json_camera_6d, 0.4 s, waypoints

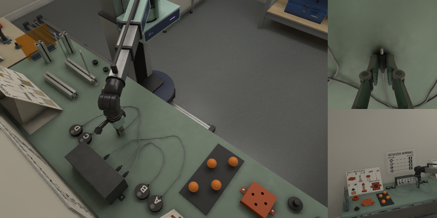R -209 108 1092, 4 59 81, -75 -52 41, 13. Camera 1734, -4 -59 -81
{"arm": {"position": [-0.209, 0.108, 1.092], "rotation": [-0.662, 0.619, -0.423, -0.748, -0.518, 0.415], "gripper": 0.013}}

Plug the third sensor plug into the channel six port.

{"arm": {"position": [-0.211, 0.103, 1.083], "rotation": [-0.660, 0.620, -0.425, -0.751, -0.515, 0.414], "gripper": 0.000}}
